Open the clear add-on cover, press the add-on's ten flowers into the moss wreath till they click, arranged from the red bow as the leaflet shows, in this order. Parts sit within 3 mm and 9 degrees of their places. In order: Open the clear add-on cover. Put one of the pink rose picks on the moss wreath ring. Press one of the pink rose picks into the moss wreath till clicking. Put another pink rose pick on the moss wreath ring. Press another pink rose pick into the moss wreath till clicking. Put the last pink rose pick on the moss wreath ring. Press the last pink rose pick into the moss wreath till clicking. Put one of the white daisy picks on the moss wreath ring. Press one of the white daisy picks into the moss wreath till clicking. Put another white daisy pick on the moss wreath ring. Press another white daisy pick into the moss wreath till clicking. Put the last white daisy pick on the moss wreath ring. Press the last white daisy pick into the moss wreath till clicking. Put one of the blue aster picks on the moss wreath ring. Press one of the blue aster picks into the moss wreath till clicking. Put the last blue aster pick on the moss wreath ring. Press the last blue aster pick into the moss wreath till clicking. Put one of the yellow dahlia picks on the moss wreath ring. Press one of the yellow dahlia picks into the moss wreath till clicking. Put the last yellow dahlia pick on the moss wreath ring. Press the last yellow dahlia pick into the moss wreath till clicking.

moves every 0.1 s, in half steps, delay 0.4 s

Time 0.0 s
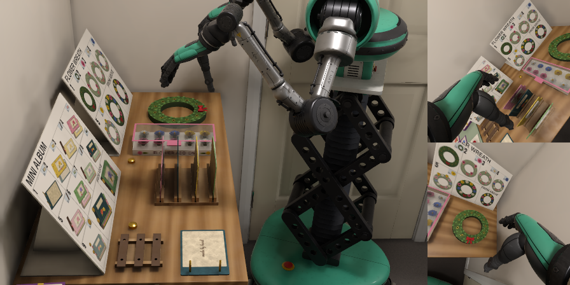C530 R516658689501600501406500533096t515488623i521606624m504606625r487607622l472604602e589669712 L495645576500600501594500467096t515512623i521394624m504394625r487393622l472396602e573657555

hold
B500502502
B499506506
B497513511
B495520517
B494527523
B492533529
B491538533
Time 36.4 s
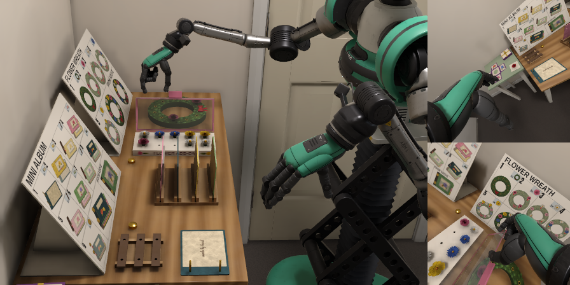C530 R466689654503599484403500478034t515513624i515581626m506544574r490540566l479539559e570654676 L548645458500600501600500510096t515512623i521394624m504394625r487393622l472396602e627657473

R487560417511490505500
R490558435509492504500
R493552460507494503500
R497538481
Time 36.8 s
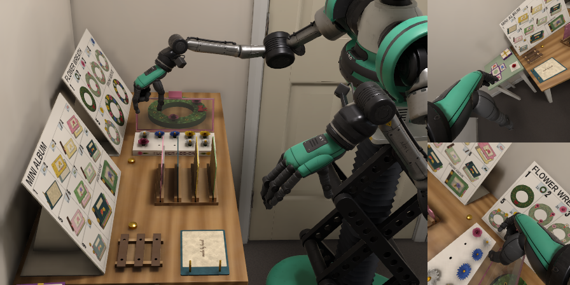C530 R461698635502600494405500470034t515513624i515581626m506544574r490540566l479539559e565656666 L548645458500600501600500510096t515512623i521394624m504394625r487393622l472396602e627657473

R500520494
hold
hold
hold
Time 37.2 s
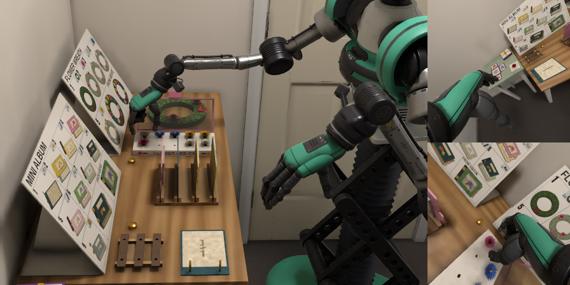C530 R459709624501600500407501465034t515513624i515581626m506544574r490540566l479539559e562657657 L548645458500600501600500510096t515512623i521394624m504394625r487393622l472396602e627657473

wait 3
R497514501t500505500i500495499
R496526500
R498532499t500505500i500495500
R499526497t500504500i500496500
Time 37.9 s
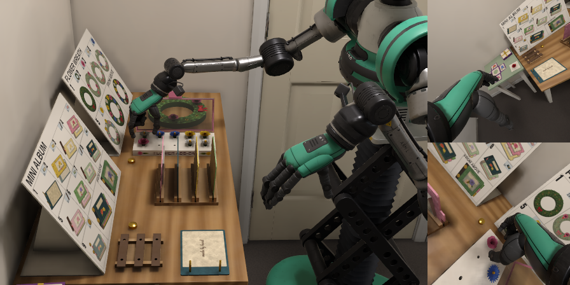C530 R459710624500600500406500465034t515513624i515581626m506544574r490540566l479539559e562658656 L548645458500600501600500510096t515512623i521394624m504394625r487393622l472396602e627657473

R501520498t500503500i500496500
R500510500t500503500i500495500
Rt500503500i500496500
R500502500t500504500i500496500
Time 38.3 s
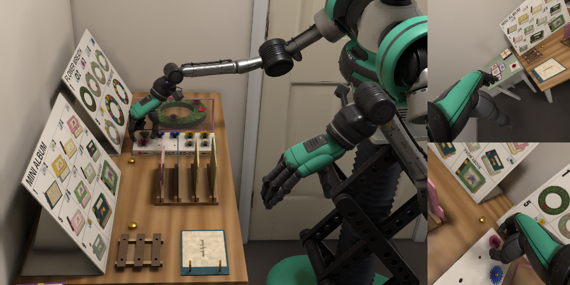C530 R459715624501600500406501465027t515518624i515576625m506544574r490540566l479539559e561658654 L548645458500600501600500510096t515512623i521394624m504394625r487393622l472396602e627657473

Rt500504500i500496500
Rt500504500i500496500
Rt500504500i500496500
Rt499500500i500499500
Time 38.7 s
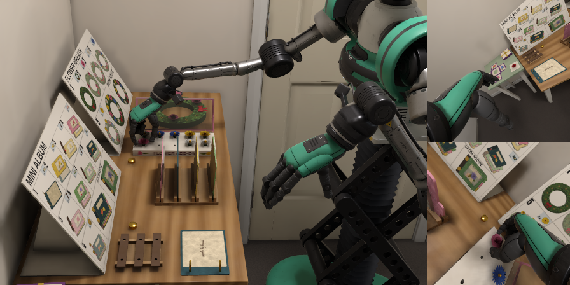C530 R459717624500600500406500465021t515521624i515571625m506543574r490540566l479539559e561658653 L548645458500600501600500510096t515512623i521394624m504394625r487393622l472396602e627657473

Rt500504499i500495499m500500499r500500499
Rt500509498i501491498m500500497r500500497l500500497
Rt501511497i501489497
R500486500m500500497r500500497l501500497
R501466503t501511497i501489497m500500497r500500497l501501498
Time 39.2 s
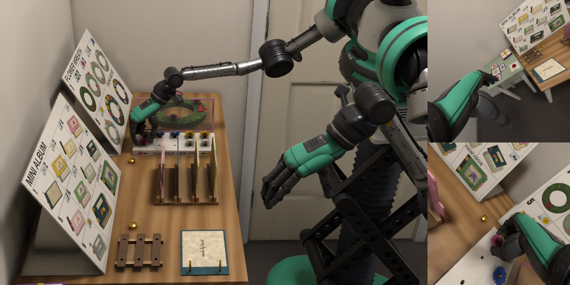C530 R459718623500600500406500465017t515524625i515569626m506543574r490540566l479539559e561658653 L548645458500600501600500510096t515512623i521394624m504394625r487393622l472396602e627657473

R502440510t501511498m500500497l501501498
R504420521m500500497r500500497l500500498
R506408537m500500497r500501497l500500498
R509410556
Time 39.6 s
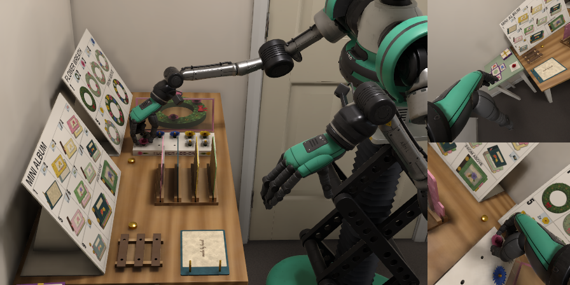C530 R459717623500600500406500465015t515525624i515567625m506544571r490540563l479539556e561658653 L548645458500600501600500510096t515512623i521394624m504394625r487393622l472396602e627657473

R511420572m500500497r500501498l500501498
R511430583
R511444592
R510458600m500501498r500501499l500501499
